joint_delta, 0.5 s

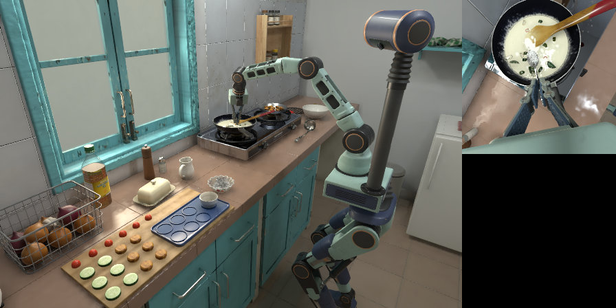R joints 3 37 7 69 -23 62 -122, 690 -67 217, 25 -27 -93, -74 -68 0, 6. Torso joints 319. Base. Camera -195 1278 750, 51 -75 -42, -83 -57 0

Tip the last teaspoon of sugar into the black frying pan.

R698536620442747524384494
